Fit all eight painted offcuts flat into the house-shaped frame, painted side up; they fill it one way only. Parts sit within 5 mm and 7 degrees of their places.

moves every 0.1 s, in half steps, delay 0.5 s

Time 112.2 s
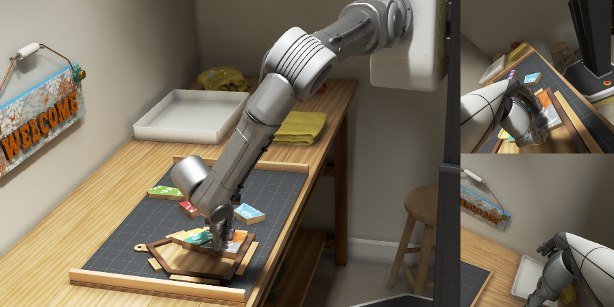C524 R479600753500600500412500547104t509490633i525612635m507613635r489613631e553558811 L480713612500600500474500404040t514479634i526423636m507422636r489453560e524599569

L533484588500540500500r500501504
L538492606502550499500
L540498614502554499500
L539500612500554500500
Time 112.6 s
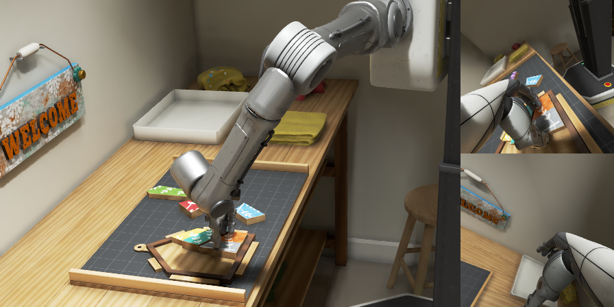C524 R479600753500600500412500547104t509490633i525612635m507613635r489613631e553558811 L480709613500600500473500404055t513485634i526413636m507414636r489455565e524596569

L536502600500548500500
L530508583500538500500
L521520553502524499500
L511528526502512499500
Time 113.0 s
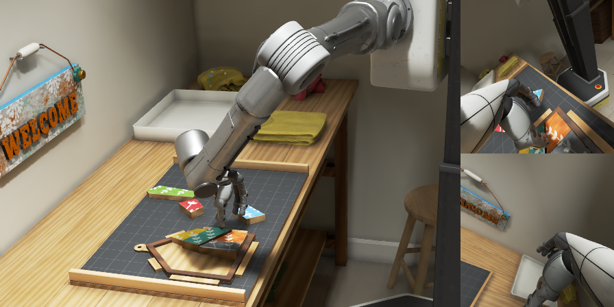C524 R479600753500600500412500547104t509490633i525612635m507613635r489613631e553558811 L486706630500600500449500414056t513486634i525413636m507413636r489456571e520599571

L507522507
L504506502500500500500
hold
hold
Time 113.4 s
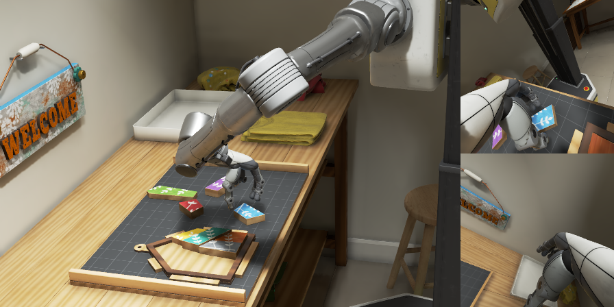C524 R478601753500600500412500547104t509490633i525612635m507613635r489613631e553558811 L494707650500600500423500437056t513486634i525413636m507413636r489456571e511612578

hold
hold
L499506498
L499512498498500501500
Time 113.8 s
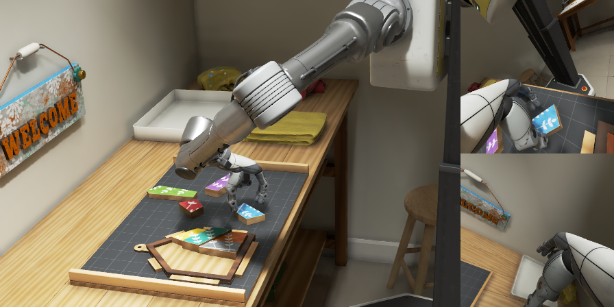C524 R479600753500600500412500547104t509490633i525612635m507613635r489613631e553558811 L495712653500600501419501441056t513486634i525413636m507413636r489456571e509617580

L502516499
L503518501
L503518501
L503516501
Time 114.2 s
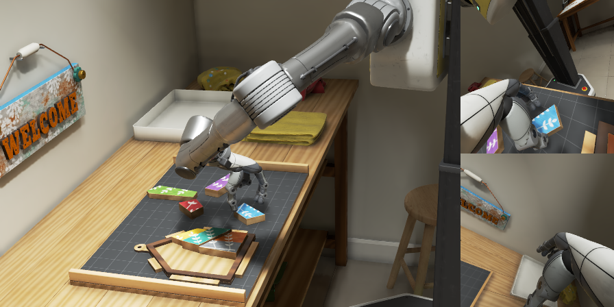C524 R479600753500600500412500547104t509490633i525612635m507613635r489613631e553558811 L495711654500600501419501441056t513486634i525413636m507413636r489456571e509617580

hold
hold
hold
L503498501t501496500i500503500m500504500
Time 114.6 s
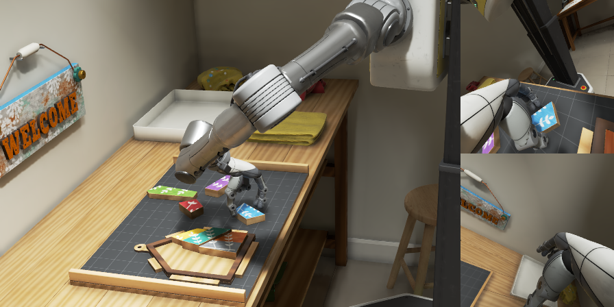C524 R479600753500600500412500547104t509490633i525612635m507613635r489613631e553558811 L494715653500600500419500441056t513486634i525413636m507413636r489456571e509620581

Lt501495500i500505500m500506500
Lt501495500i500505500
Lt501496500i500506500m500506500
Lt501496500i500506500m500506500
Lt500501500i500506500m500502500
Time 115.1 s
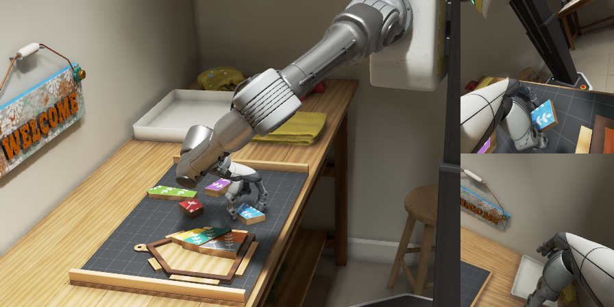C524 R479600753500600500412500547104t509490633i525612635m507613635r489613631e553558811 L494717653500600500419500441056t513486634i525413636m507413636r489456571e509621581

Lt500498499i500502499m500502499
Lt501493499i500502499m499503499r500500499
Lt501487498i500503499m499505498r500500497
Lt501487498i500505499
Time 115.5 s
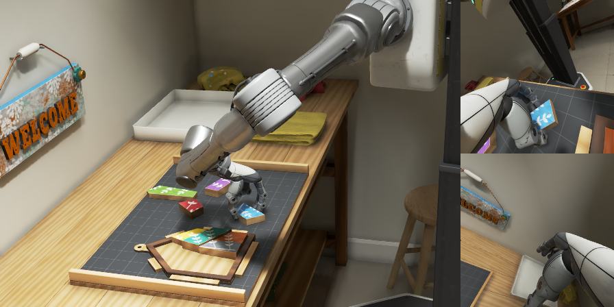C524 R479600753500600500412500547104t509490633i525612635m507613635r489613631e553558811 L494717653500600500419500441045t513480634i525419636m507420636r489456571e509621581

L503488501t501487498i500506499m500506498r500500497
L503472501t501488498r500500497
L498454497500506500500t501488498i499506499r500500497
L492440491500516500500t501488498r500500497
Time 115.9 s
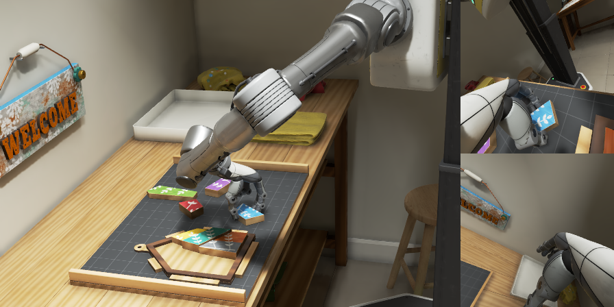C524 R479600753500600500412500547104t509490633i525612635m507613635r489613631e553558811 L494717653500600500419500441043t513481634i525422635m507422635r489456571e509621581

L480444475500530500500t501488498r500499497
L460466454500548500500t501488498r500499497
L445488438500562500500t501488498r500499497
L437496433499570498500t501488498
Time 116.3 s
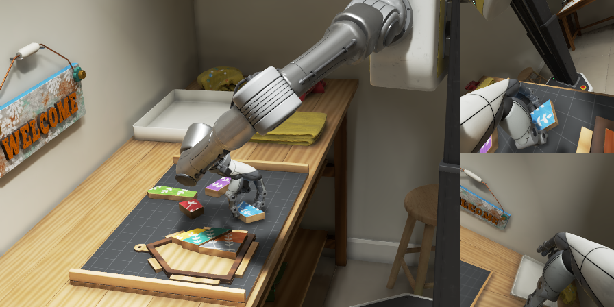C524 R478601753500600500412500547104t509490633i525612635m507613635r489613631e553558811 L494715653500600500419500441041t514479634i526422635m507422635r489456567e509620581

L435498430497572499500t500488498r500499498
L437500429498572501500t500488498
L439500429498572501500t500488498r500499499
L438498430497572502500t500488498
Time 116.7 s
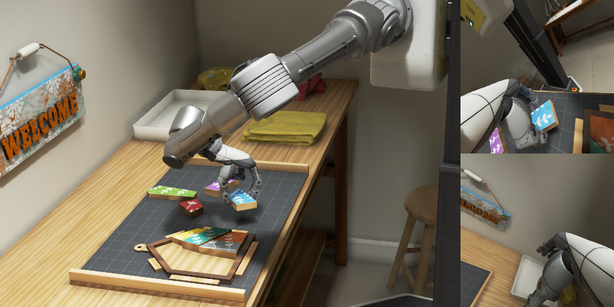C524 R479600753500600500412500547104t509490633i525612635m507613635r489613631e553558811 L489705648500600501409500460041t514479634i525422635m507422635r489455563e507614581

L438498430497570502500t500488498
L440498434497568502500t500488498
L446500439497560502500t500488498
L452504445497548502500t500488498
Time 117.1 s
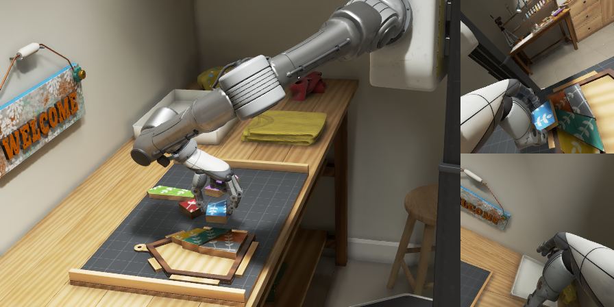C524 R478601753500600500412500547104t509490633i525612635m507613635r489613631e553558811 L476705633501600502400500510041t514479634i525422635m507422635r489454560e502615586

L465512458498532501500t500488498
L481522477498516501500t500488498
L494522490t500488498
L501510497499502503500t500488498
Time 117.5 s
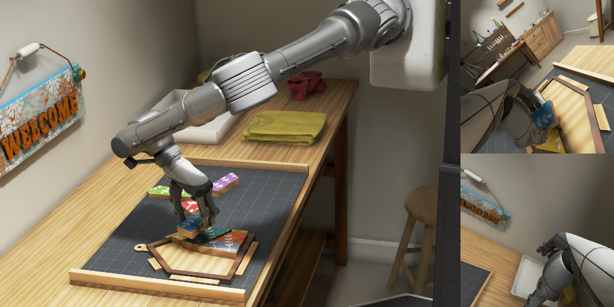C524 R479600753500600500412500547104t509490633i525612635m507613635r489613631e553558811 L462705618501600501418500557041t514479634i525422635m507422635r489454560e498613589

Lt500488498
Lt500488498
L503498501t500488498
Lt500488498
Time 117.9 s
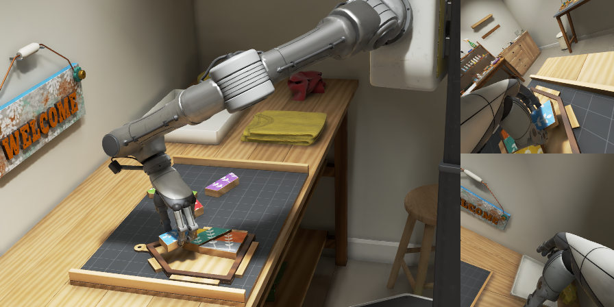C524 R479600753500600500412500547104t509490633i525612635m507613635r489613631e553558811 L454707610501600501434500575041t514479634i525422635m507422635r489454560e497613590

Lt500488498
L503500501t500488498
L506502501498504501500t500488498
L507506500t500488498m500506499
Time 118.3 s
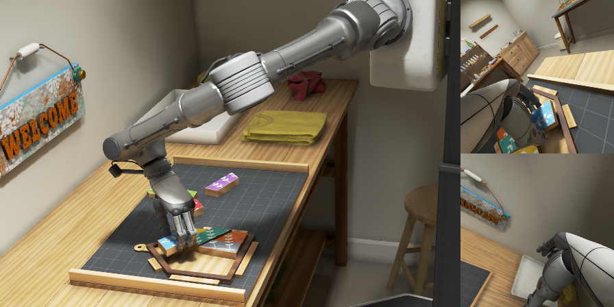C524 R479600753500600500412500547104t509490633i525612635m507613635r489613631e553558811 L454709609500600500435500576041t514479634i525422635m507422635r489454560e497614590

L504510500t500488498
L503512501t500488498
L503512501t500488498
L504508502t500488498
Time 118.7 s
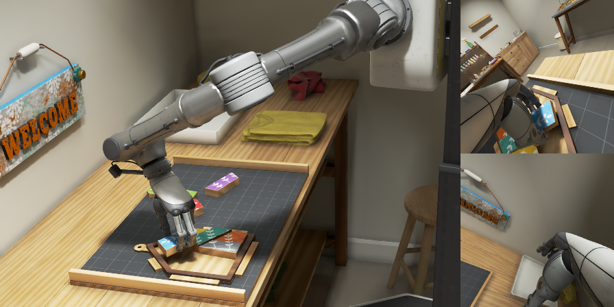C524 R478601753500600500412500547104t509490633i525612635m507613635r489613631e553558811 L454709609500600500435500576041t514479634i525422635m507422635r489454560e497614591

L506502501t500488498
L507500503t500488498
L506502501t500488498
L503506501t500488498
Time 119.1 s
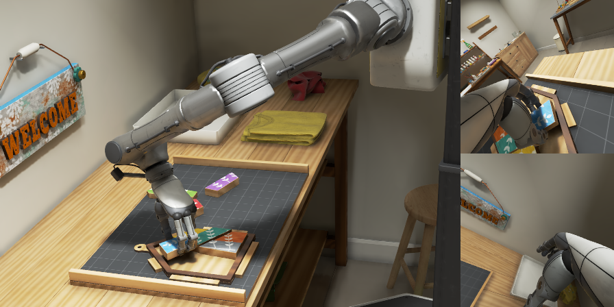C524 R479600753500600500412500547104t509490633i525612635m507613635r489613631e553558811 L454712609500600500436500577041t514479634i525422635m507422636r489454560e497616591

L503508501t500488498
L503508501500502500500t500488498
L502504499t500488498
L501498497t500488498
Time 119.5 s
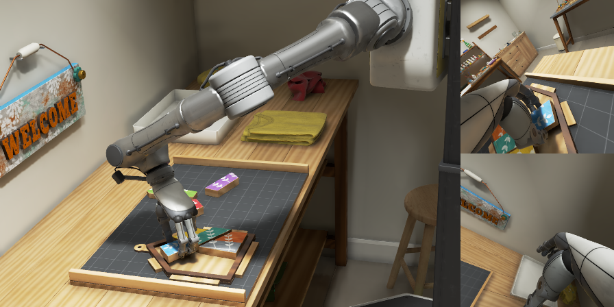C524 R479601753500600500412500547104t509490633i525612635m507613635r489613631e553558811 L454713609500600500436500577041t514479634i525422635m507422636r489454560e497616591

Lt500488498
Lt500488498
L503498501t500488498
Lt500488498
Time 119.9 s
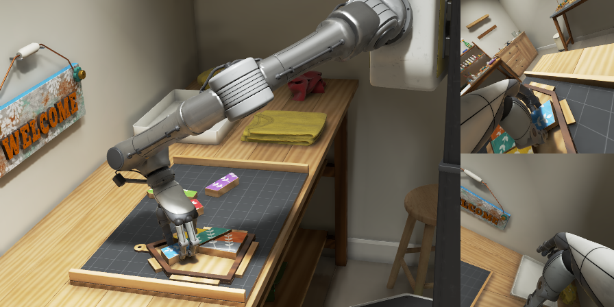C524 R479600753500600500412500547104t509490633i525612635m507613635r489613631e553558811 L455716609500600500437500577041t514479634i525422635m507422636r489454560e497618592

Lt500494499i500503499m500503499
L503498501t500499500i500501500m500501500
L503500501t500501500i500499500m500499500
hold
Lt500501500i500499500m500499500
Li500498500m500498500
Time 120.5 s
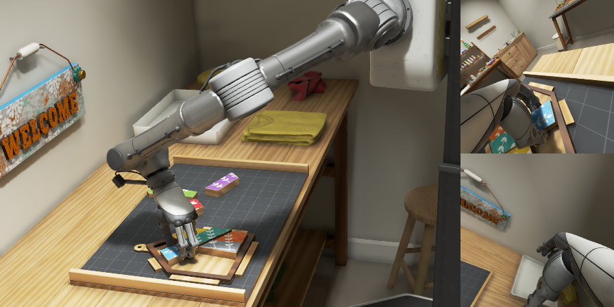C524 R479600753500600500412500547104t509490633i525612635m507613635r489613631e553558811 L454716609500600500437500578041t514479634i525422635m507422636r489454560e497618592

L503496501t499504500i500495500m500495500r500500501
Li500495500m500494500r500502505
L503486501t500502500r500503507
L503470501r500502507
L500452512500504500500t500499500i500499500r500501506
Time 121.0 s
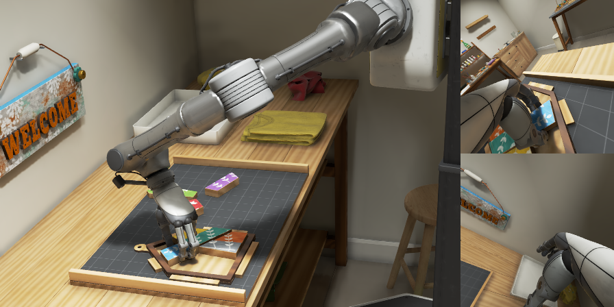C524 R479600753500600500412500547104t509490633i525612635m507613635r489613631e553558811 L454716609500600500437500578045t513482634i526420635m507420636r489454560e497618592

L498442532500510500500
L496450561500522500500
L491474595500534500500r500500501
L489492618500542500500
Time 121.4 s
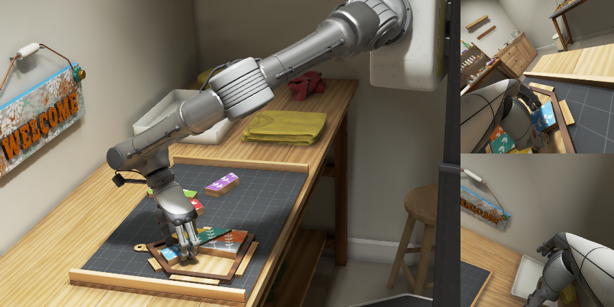C524 R479601753500600500412500547104t509490633i525612635m507613635r489613631e553558811 L454715609500600500437500578054t513485634i526415635m507414636r489456566e497617592

L487498626500544500500
L487498626500544500500
L488498625500544500500
L488498625500546500500
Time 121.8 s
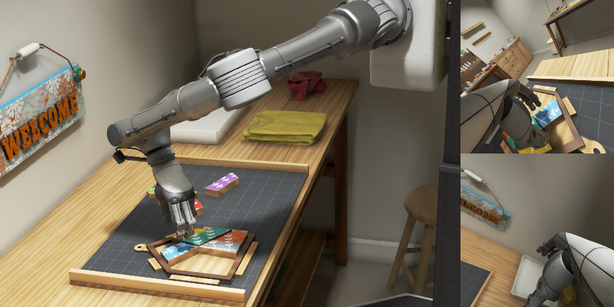C524 R479600753500600500412500547104t509490633i525612635m507613635r489613631e553558811 L453705618500600500446500584053t513484634i526415635m507414636r489457571e496612592

L488498625500546500500
L488498625500544500500
L490498624501544502500
L490502612501540502500
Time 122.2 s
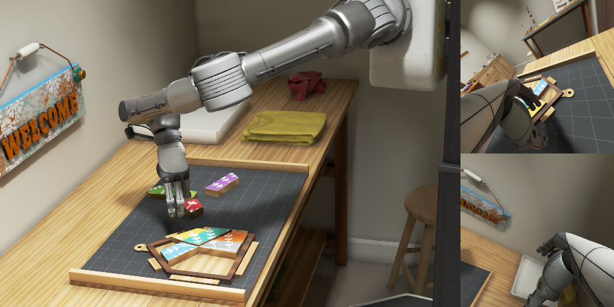C524 R478601753500600500412500547104t509490633i525612635m507613635r489613631e553558811 L450705644500600500476500597053t513484634i526415635m507414636r489457571e488617604

L491510595501530502500
L496522566501520502500
L500532533501510502500
L501530509
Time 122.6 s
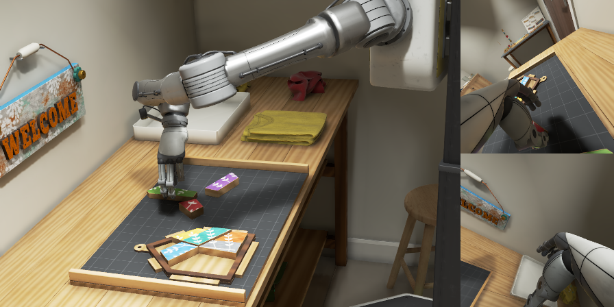C524 R479600753500600500412500547104t509490633i525612635m507613635r489613631e553558811 L447705671501600499509501600053t513484634i526415635m507414636r489457571e480622622

hold
L503502498500500500500
hold
hold
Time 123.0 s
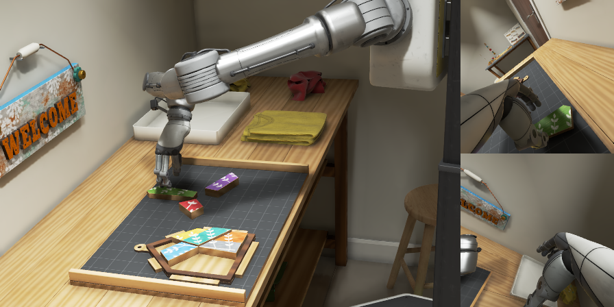C524 R479601753500600500412500547104t509490633i525612635m507613635r489613631e553558811 L445708689500600499529500596053t513484634i526415635m507414636r489457571e476625638

hold
hold
L503504501
L504510500501500502500
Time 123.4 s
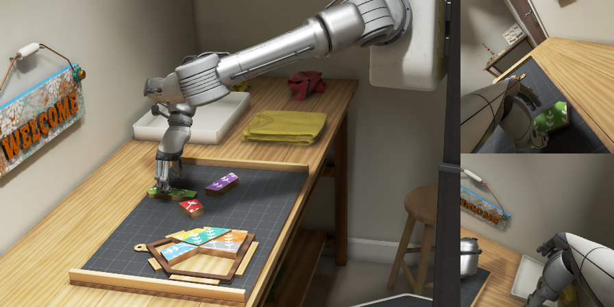C524 R479600753500600500412500547104t509490633i525612635m507613635r489613631e553558811 L445712689500600500530500595053t513484634i526415635m507414636r489457571e476627639

L504516500
L503516501
L503516501
L503514501
hold
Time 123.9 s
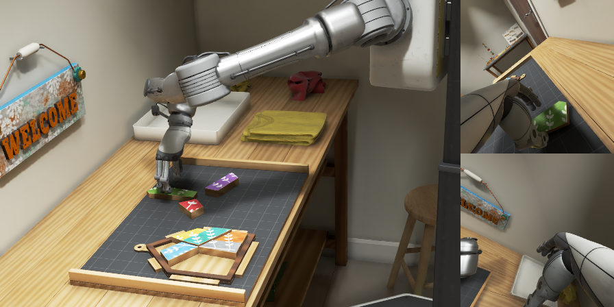C524 R479600753500600500412500547104t509490633i525612635m507613635r489613631e553558811 L445712689500600500530500595053t513484634i526415635m507414636r489457571e476627640

L503500501
hold
hold
L503498501t501497500i500503500m500504499
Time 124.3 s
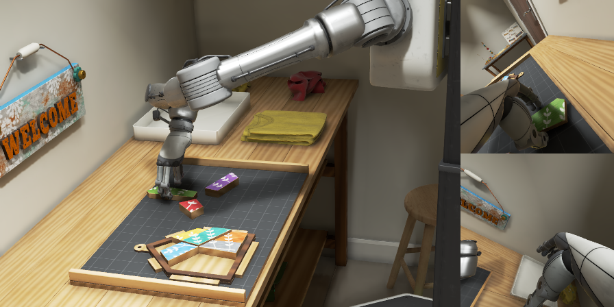C524 R479600753500600500412500547104t509490633i525612635m507613635r489613631e553558811 L445716689500600500530500595053t513484634i526415635m507414636r489457571e477629640

Lt501495500i500505500m500506499
Li500505500
Lt501496500i500505500m500505500
Lt501497500i500505500m500504500
Lt500497500i500505500m500504500
Lt500501500i500502500m499500500
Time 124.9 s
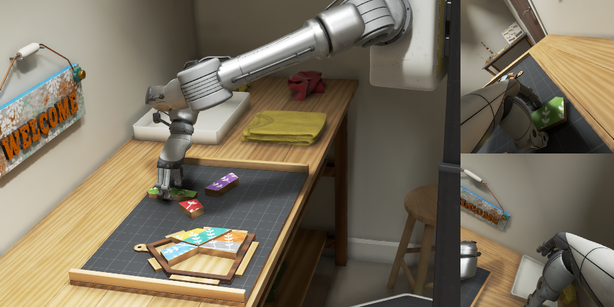C524 R479600753500600500412500547104t509490633i525612635m507613635r489613631e553558811 L445717689500600500530500595052t513483634i526415635m507415636r489457571e477630640

Lt500496500m499501500
Lt501491499i499502499m500503499r500499497
Lt501487498i499504499m500505499r500500497
L503488501t501489498i499505499r500500497
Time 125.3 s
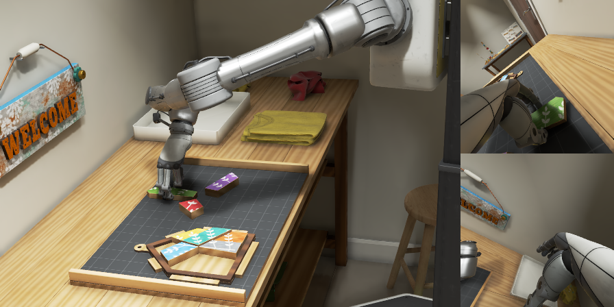C524 R479600753500600500412500547104t509490633i525612635m507613635r489613631e553558811 L445717689500600500530500595041t514478634i526422635m507422635r489457571e477630640

L503472501t501489498i500507499m500507498r500500497
L503452498502500499500t500489498r500500497
L505436492t500489498r500500497
L510438468t500489498r500499497
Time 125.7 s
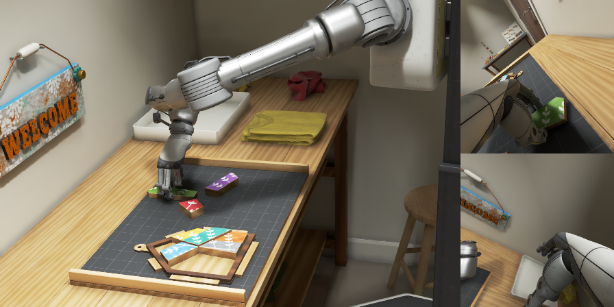C524 R479600753500600500412500547104t509490633i525612635m507613635r489613631e553558811 L445717689500600500530500595039t514477634i525422635m507422635r489456569e477630640

L520460431t501489498r500499497
L526482399t501489498r500499497
L530494385t501489498r500499498
L530496382t501489498m499506499r500499498
